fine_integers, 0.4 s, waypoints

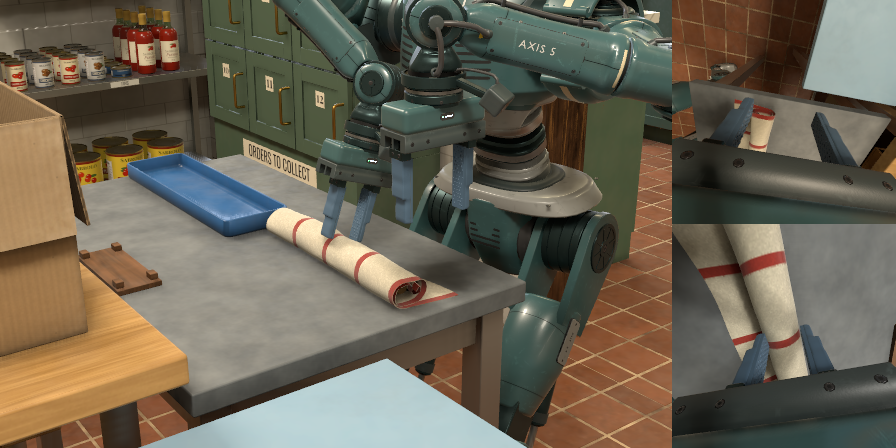R 380 39 53, 31 -6 -95, 93 -19 32, 39. L 464 273 168, 0 1 -100, 98 -20 0, 69. Base. Camera 1234 925 517, -65 -68 -35, -72 69 -2
37971,3871,5290,22249,18233,3015,3884,46361,27304,16788,-24320,-19777,-28,6950,0,0,0

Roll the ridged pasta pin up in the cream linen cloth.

40586,3272,6889,22684,18596,2455,2183,46371,27302,16763,-24293,-19774,-57,6950,-37,-8,-2
